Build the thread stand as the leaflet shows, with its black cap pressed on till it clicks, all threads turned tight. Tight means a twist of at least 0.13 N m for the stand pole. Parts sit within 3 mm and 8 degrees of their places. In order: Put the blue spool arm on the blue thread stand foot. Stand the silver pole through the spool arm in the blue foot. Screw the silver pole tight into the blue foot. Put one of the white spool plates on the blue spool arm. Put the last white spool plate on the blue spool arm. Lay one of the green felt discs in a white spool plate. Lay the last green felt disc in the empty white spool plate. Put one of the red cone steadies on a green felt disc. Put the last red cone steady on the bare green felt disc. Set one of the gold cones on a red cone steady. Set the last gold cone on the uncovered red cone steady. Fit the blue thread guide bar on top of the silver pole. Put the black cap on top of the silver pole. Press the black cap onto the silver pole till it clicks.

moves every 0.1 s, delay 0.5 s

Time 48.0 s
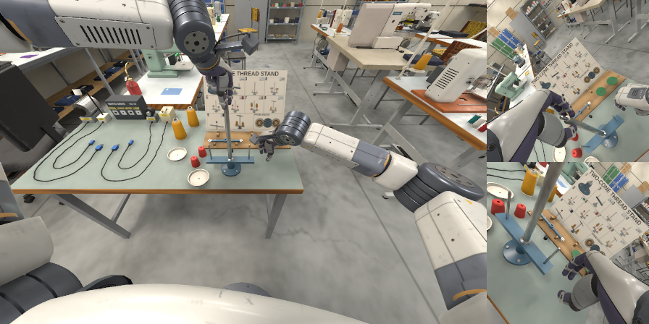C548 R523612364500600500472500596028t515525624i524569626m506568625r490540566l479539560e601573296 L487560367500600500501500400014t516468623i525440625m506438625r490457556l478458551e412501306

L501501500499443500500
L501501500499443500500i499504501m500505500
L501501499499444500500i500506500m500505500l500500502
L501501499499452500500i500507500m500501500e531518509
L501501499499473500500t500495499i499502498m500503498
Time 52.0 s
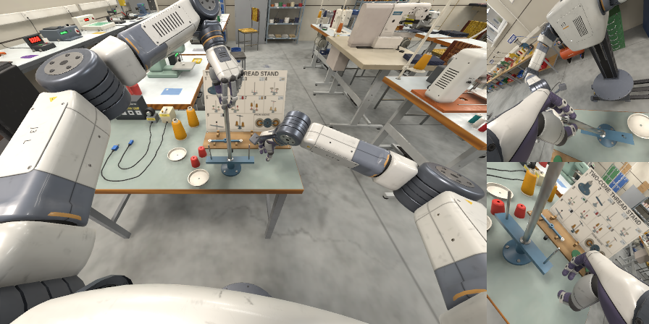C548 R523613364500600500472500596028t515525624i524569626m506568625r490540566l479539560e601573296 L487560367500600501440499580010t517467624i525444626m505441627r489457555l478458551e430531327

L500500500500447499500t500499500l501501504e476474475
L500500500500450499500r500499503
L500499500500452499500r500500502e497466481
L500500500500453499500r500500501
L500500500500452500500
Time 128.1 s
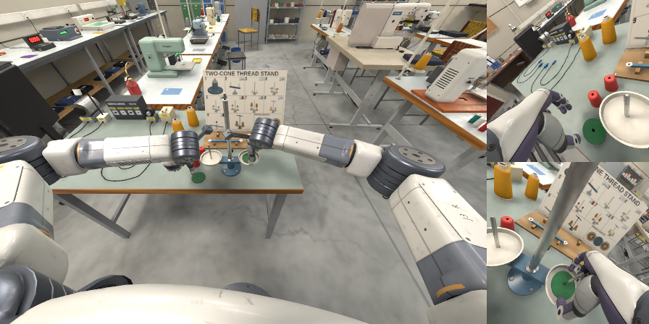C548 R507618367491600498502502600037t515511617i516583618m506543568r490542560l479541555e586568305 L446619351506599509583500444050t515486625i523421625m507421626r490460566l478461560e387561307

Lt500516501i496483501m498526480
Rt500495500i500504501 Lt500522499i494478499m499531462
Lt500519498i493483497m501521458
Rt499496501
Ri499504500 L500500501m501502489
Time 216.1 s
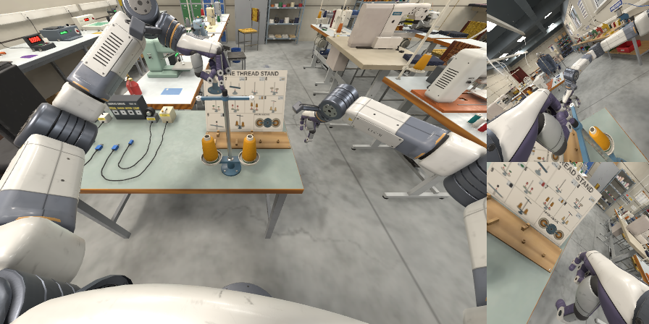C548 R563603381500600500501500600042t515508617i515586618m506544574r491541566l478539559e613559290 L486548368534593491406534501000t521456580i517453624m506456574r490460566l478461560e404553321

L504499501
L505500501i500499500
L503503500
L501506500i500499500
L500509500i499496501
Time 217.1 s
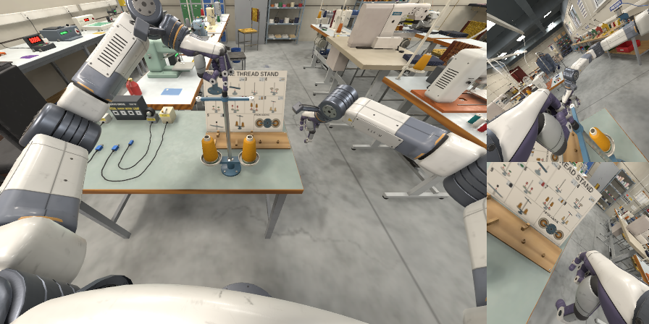C548 R563603381500600500501500600042t515508617i515586618m506544574r491541566l478539559e613559290 L487548368534594490406534501000t521456580i517450625m506456574r490460566l478461560e405553321

L500518503i501505499
hold
hold
Li500504499
hold
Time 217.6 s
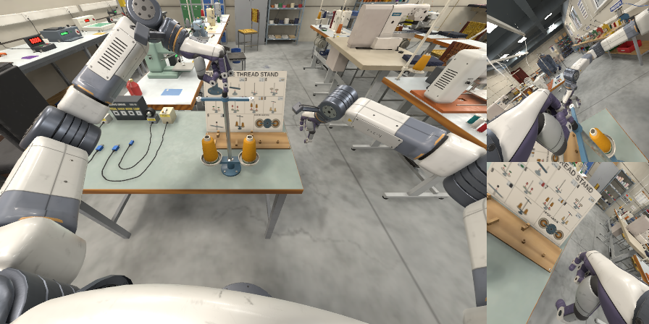C548 R563603381500600500501500600042t515508617i515586618m506544574r491541566l478539559e613559291 L487549368535593491406535501000t521456580i517449625m506456574r490460566l478461560e405554322

L499516503
L499509503i501505498
L500502503
L500495502
L500490501500500503500i500503499
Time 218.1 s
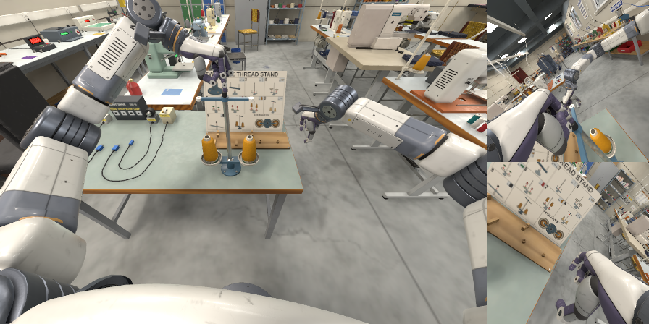C548 R563603381500600500501500600042t515508617i515586618m506544574r491541566l478539559e613559291 L487549368535593491406535501000t521456580i517451625m506456574r490460566l478461560e405554322

L500488499503499509500i500502499
L502490497504499514500i500499501e508475503
L503492497504500515500
L503493498504500515500
L502493499505499515500i500499501
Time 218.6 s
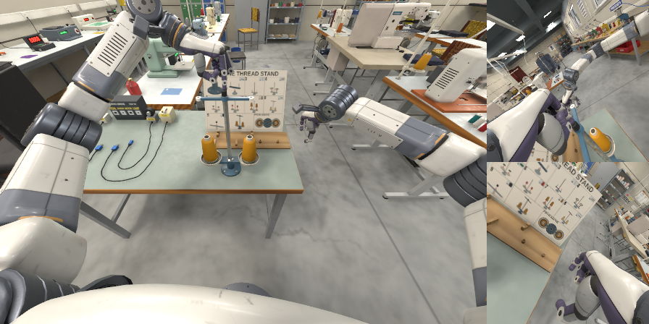C548 R563603381500600500501500600042t515508617i515586618m506544574r491541566l478539559e613558290 L487546367532594490405533501000t521456580i518455623m506456574r490460566l478461560e407552322

L502494498504499513500
L501496498502499508500
L500499499501500503500
L499501501
hold
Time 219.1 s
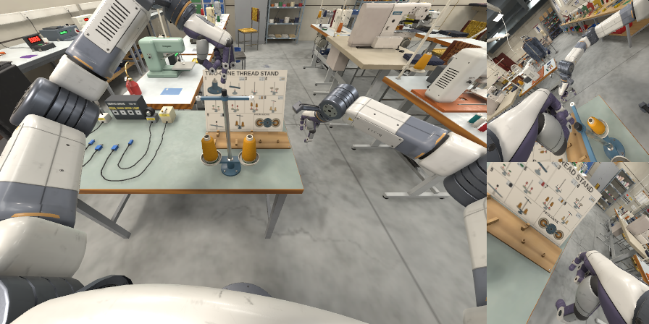C548 R563602381500600500501500600042t515508617i515586618m506544574r491541566l478539559e613558290 L487542367510599497400510502000t521456580i518453624m506456574r490460566l478461560e411542323

hold
hold
Lt500500505i499492502m500501502
Lt499505524i498475505m500498518
Lt496525541i500457504m499484539
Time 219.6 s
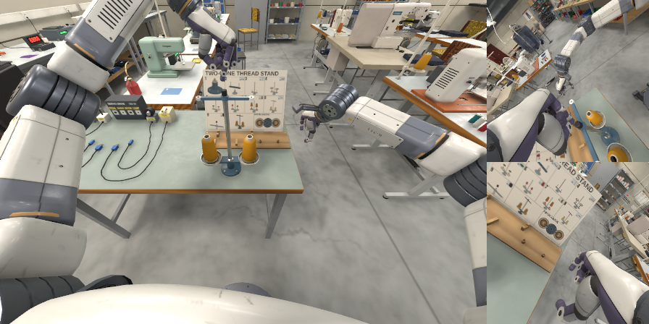C548 R563602381500600500501500600042t515508617i515586618m506544574r491541566l478539559e613558290 L487541367500600500400500501000t521456580i518454624m506456574r490460566l478461560e414537324

Lt495548536i503451498m500452545
Lt496549518i507465496m501449531l501500499
Li506480496m502457510
Lt499513498m501478501
Lm500490499
Lt500502499
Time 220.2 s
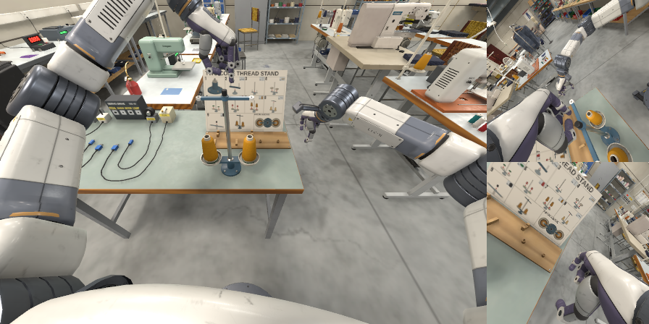C548 R563602381500600500501500600042t515508617i515586618m506544574r491541566l478539559e613558290 L487541367500600500400500501038t517479621i518414629m505438615r490460566l478461560e414537324

Lt500497501i500503501m500503500
Lt500485501i500512501m500512500
Lt500485501
Lt500489500i500509499m500511500
Lt500490500i501508499m500512500
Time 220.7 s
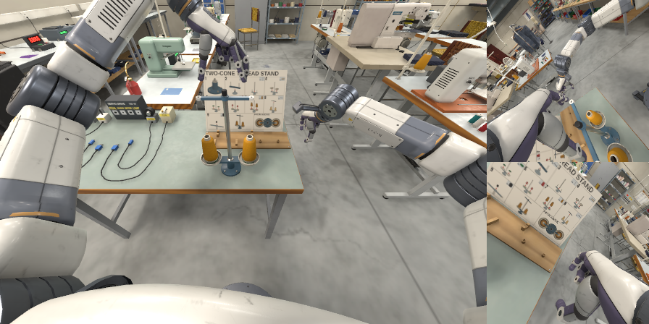C548 R563602381500600500502500600042t515508617i515586618m506544574r491541566l478539559e613558290 L487541367500600500400500501096t515511623i523396625m506394625r490460566l479461559e414537324

Lt500487500i500510500m500512500
Lt500488500i500512500m500512500
Lt500490500i500512500m500512500
Lt500491500i500512500m500512500
Lt500491500i500512500m500513500
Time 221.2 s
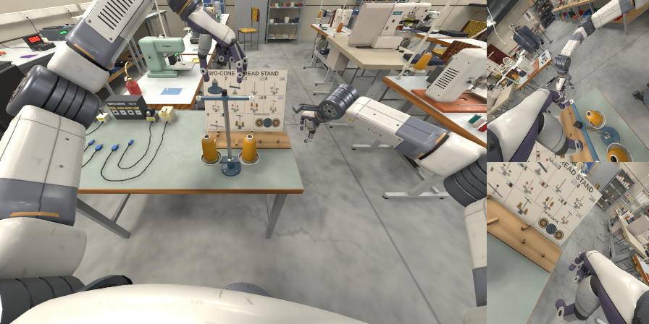C548 R563602381500600500501500600042t515508617i515586618m506544574r491541566l478539559e613558290 L487541367500600500400500501068t515494625i523411625m506411626r490460566l479461559e414537324

Lt500491500i500506500m500506500
Lt500496500i500505500m500505500
Lt500499499m500502499
Lt501492497i500507498m500506498r500500499l500499499
Lt500496499i500503499m500502499r501500500l500499500
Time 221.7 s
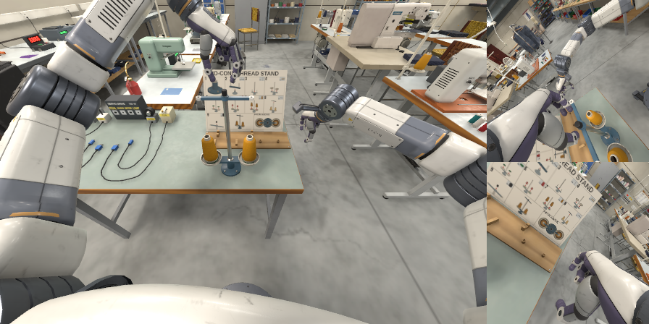C548 R563602381500600500501500600042t515508617i515586618m506544574r491541566l478539559e613558290 L487541367500600500400500501032t515477625i524430626m506431626r490460566l479461559e414537324

Lt501489498i499505499m500505499r500500498l501499499
Lt501483495i499507498m500508497r500500497l501500497
Lt499504501i500497501m500497501r500500501l500500501
Lr500500502
Ll500500502
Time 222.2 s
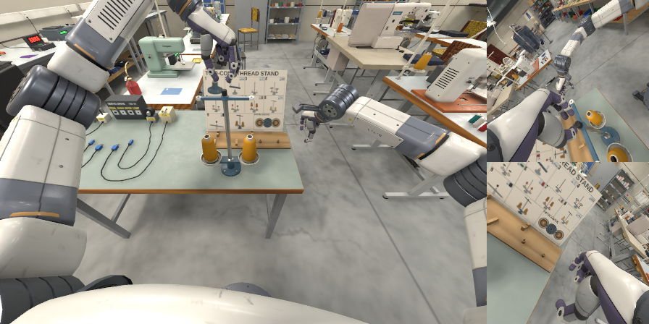C548 R563602381500600500501500600042t515508617i515586618m506544574r491541566l478539559e613558290 L487541367500600500400500501015t516468623i524438624m506438624r490460566l478461559e414537324

L500502500
L500505500
L500507500
L500507500
L500506500
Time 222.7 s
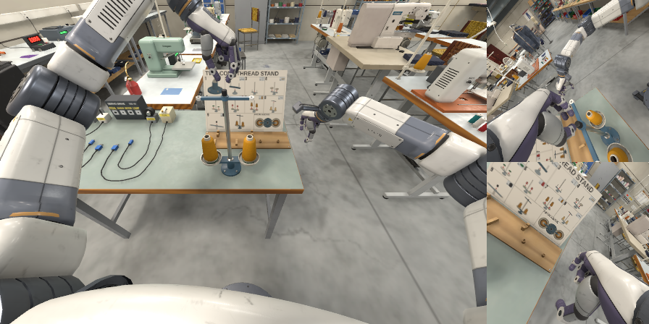C548 R563602381500600500501500600042t515508617i515586618m506544574r491541566l478539559e613558290 L487541367500600500400500501018t515469624i523436625m506436625r490460566l478461559e414537324

L501506500
L501505500
L500504500
hold
L500501500
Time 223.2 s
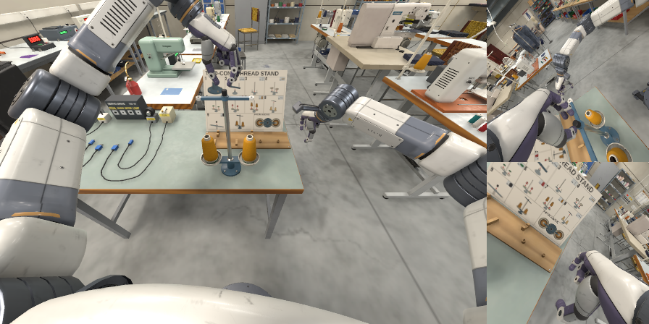C548 R563602381500600500501500600042t515508617i515586618m506544574r491541566l478539559e613558290 L487544367500600500400500501020t515470624i523436625m506435625r490460566l479461559e413539324

hold
hold
hold
L500506500
L500512500
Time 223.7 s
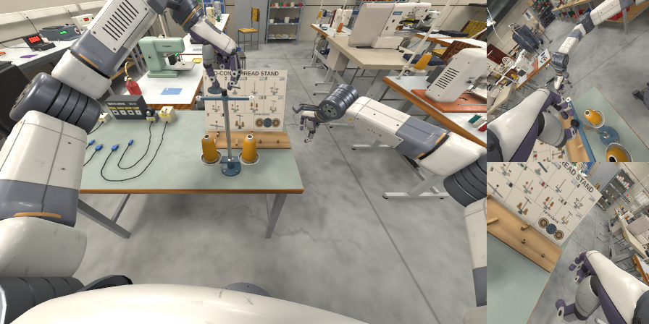C548 R563602381500600500501500600042t515508617i515586618m506544574r491541566l478539559e613558290 L487546367500600500400500501020t515470624i523436625m506435625r490460566l479461559e412540324

L500512500
L500508500
hold
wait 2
Lt500496500i500505500m500505500
hold
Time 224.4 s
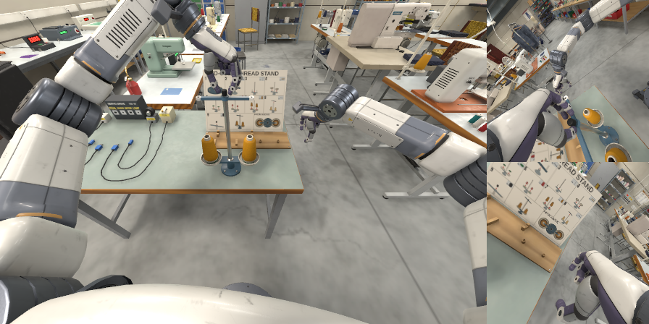C548 R563602381500600500501500600042t515508617i515586618m506544574r491541566l478539559e613558290 L488550367500600500400500501020t515470624i523436625m506435625r490460566l479461559e411542323

Li500506500m500505500
Lt500497500i500506500m500505500
Lt500501500i500506500m500505500
Lt500499499i500502499m500501499
Lt501498499r500500499l500500499
Lr500500498
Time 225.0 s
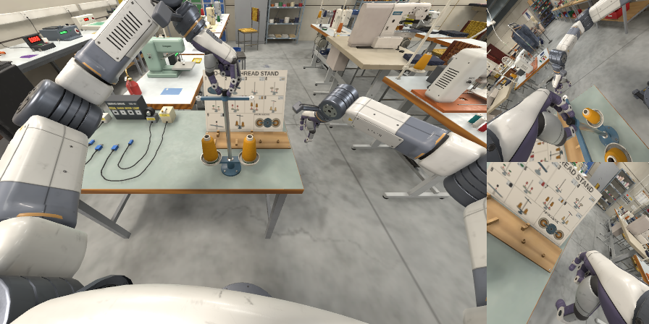C548 R563602381500600500501500600042t515508617i515586618m506544574r491541566l478539559e613558290 L488550367500600500400500501013t515468624i523440626m506440625r490460566l479461559e411543323

L499499501l500500498
L500497500
L500496500t500498500
L500497500r500499499
hold
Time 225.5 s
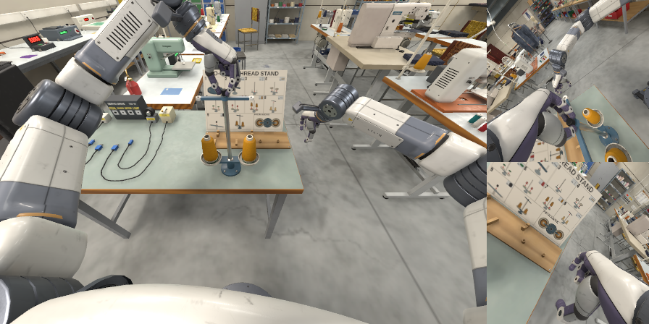C548 R563602381500600500501500600042t515508617i515586618m506544574r491541566l478539559e613558290 L488550367500600500400500501011t515468624i524443625m506442625r490460565l478461559e411543323

L500499500
hold
hold
hold
L500498500t500496499m500501500r500500499l501500499
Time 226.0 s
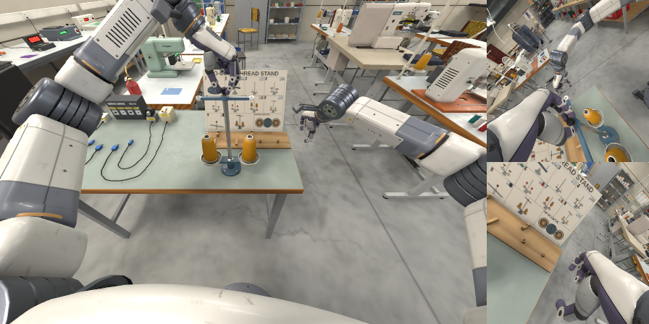C548 R563602381500600500501500600042t515508617i515586618m506544574r491541566l478539559e613558290 L488549367500600500400500501011t515468624i524443625m506441625r490459563l478461557e412542324

L500496500r500500498
L500490500t500496499i499502500l500499498e502491500
L500484500m500502499
L500482500t501496499i499503499r500500499
L500485499t501495499m500503499r500499498l500500499
L500489500i500503499
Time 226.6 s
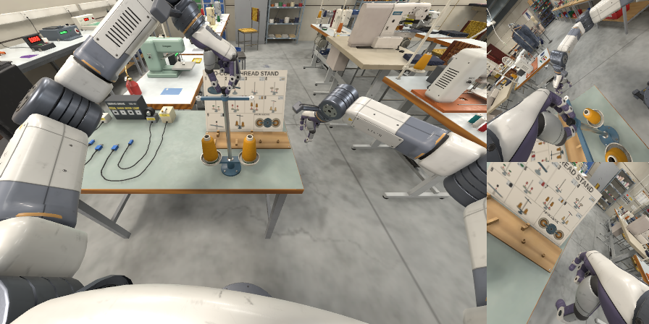C548 R563602381500600500501500600042t515508617i515586618m506544574r491541566l478539559e613558290 L487548367500600500400500501010t515467624i524443625m506441625r490459563l479461557e412541324

L500494500t500494499l501500499
L500498500r500500499
hold
hold
hold
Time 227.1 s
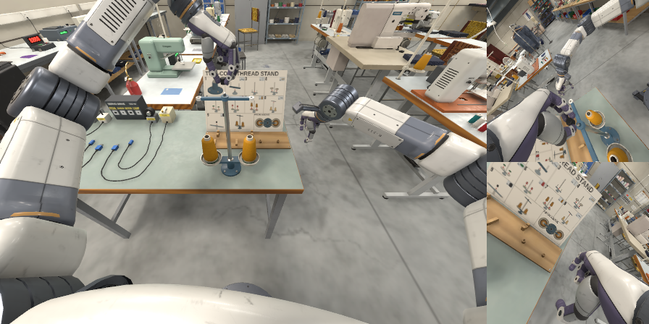C548 R563603381500600500502500600042t515508617i515586618m506544574r491541566l478539559e613558290 L487541367500600500400500501009t515467624i523443625m506442625r490459560l478460555e414537324

hold
L500505500i499503499r499499499l500499499
L500510499t501494498m500503499
L500515499i499504499
L500516500r500500499l500500499
L500514500
L500510500
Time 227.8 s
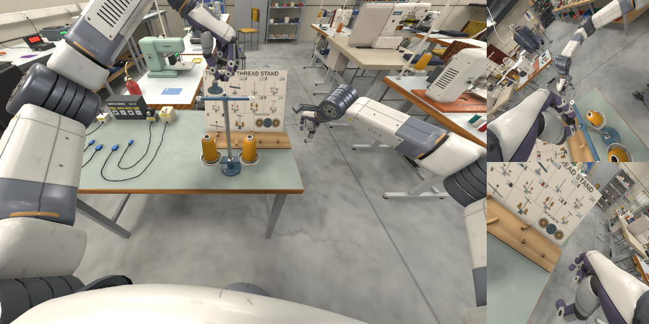C548 R563603381500600500501500600042t515508617i515586618m506544574r491541566l478539559e613558290 L487540367500600500400500501009t515466624i524443626m506441625r490458559l479460554e414536324

L500508500
L500507500
L500507500
L499506500
L499504500
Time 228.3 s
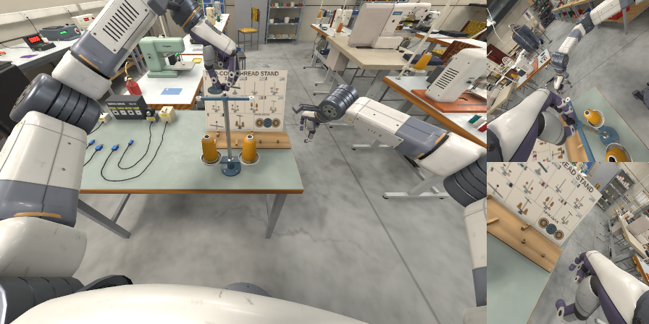C548 R563602381500600500501500600042t515508617i515586618m506544574r491541566l478539559e613558290 L488547366500600500400500501009t515466624i524443626m506442625r490458558l478459553e412541324

L500502500
hold
Lt500493498
Li499504498m500504498
Lr500499499l500500499
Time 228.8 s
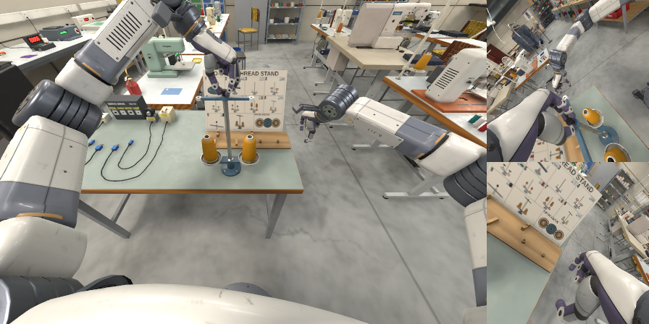C548 R563603381500600500501500600042t515508617i515586618m506544574r491541566l478539559e613558290 L487551366500600500400500501009t515466624i524443626m506442625r490458558l478459552e411543323

Lt501494499i500503499m500503499
L500500500t500498499i500501500m500501500r500500499
L500498500t500501500i500499500m500499500r500501501l500500501
L500491500t500503500i500497500m500497500
L500483500t500504500i500495500m500495500e505487501
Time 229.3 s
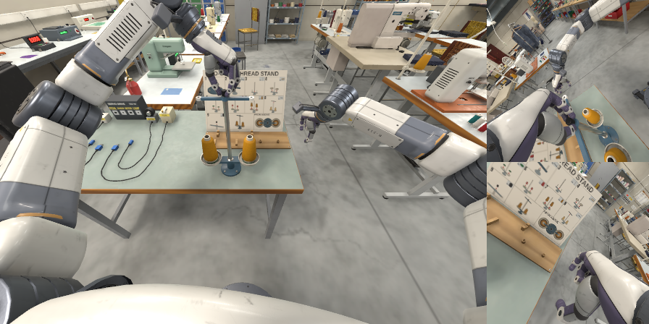C548 R563602381500600500501500600042t515508617i515586618m506544574r491541566l478539559e613558290 L487551366500600500400500501008t515466624i524444625m507442625r490458558l478459552e411543323

L500477500e505484500
L500478500500500499500t500501500i500495500r500500502l501500502
L499486501498500493500r500501504
L497497502496501488500l501502503
L496503503496501485500r500500503l500501503
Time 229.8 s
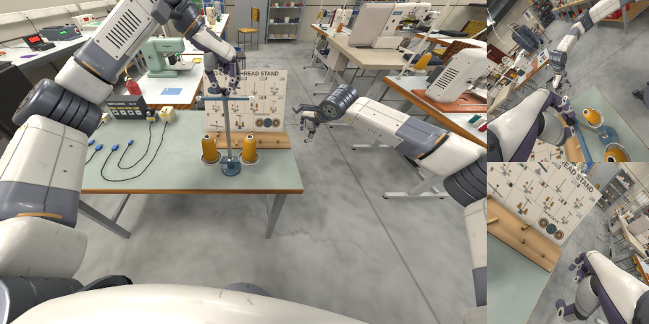C548 R563602381500600500502500600042t515508617i515586618m506544574r491541566l478539559e613558290 L487547366500600500400500501015t515469624i524441625m507439625r490458558l478459552e412541323

L497503503496501485500r500500503l500500503
L497502502496501485500l500500502
L498502502496500486500r500500502l500500502
L498502502497500490500r500500502
Ll501500501
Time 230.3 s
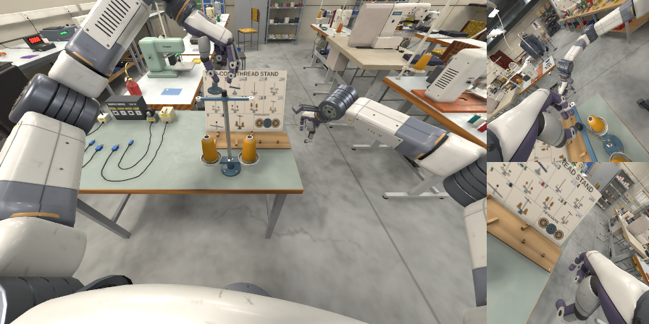C548 R563603381500600500501500600042t515508617i515586618m506544574r491541566l478539559e613559290 L487542367514599496401514502020t515470624i524436625m507436625r490459562l478460556e411542323

Lr500501501
L501500499l501501501
Lt501500500
Lt515495500i501487501m500494502r500500501
Lt538478492i502463498m500472505r499500517l500501506
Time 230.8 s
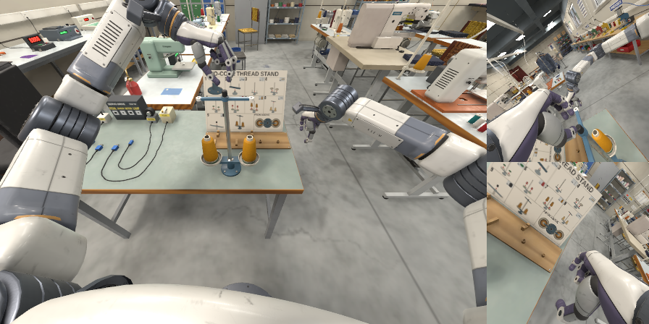C548 R563603381500600500501500600042t515508617i515586618m506544574r491541566l478539559e613559290 L487542368533594490406534501020t515470624i524436625m507436625r490459566l478460559e407550322

Lt548460477i503440486m499441498r496473548l496493529
Lt534447462i501442475m498431483r491422545l487460543
Lt503445456i500463477m498445474r494403513l478425522
Lt491465471i500482484r496427483l482428496
Lt492486488i500495496m499493494r501475487l494464488
